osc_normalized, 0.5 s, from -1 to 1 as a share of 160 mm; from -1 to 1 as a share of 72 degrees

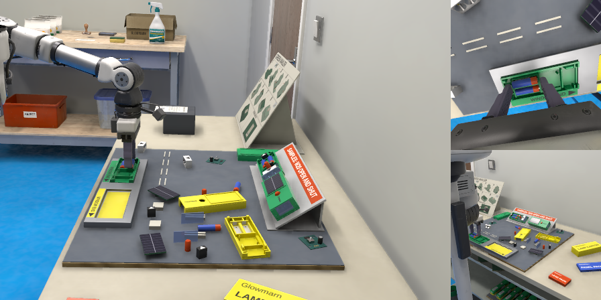R 499 273 872, 0 1 -100, 0 -100 -1, 55. Base. Camera 671 -965 1346, 6 94 -33, 100 -5 5

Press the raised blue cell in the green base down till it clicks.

[0.000, 0.000, 0.043, 0.000, 0.000, 0.000, 0.57, 0.000, 0.000, 0.000]
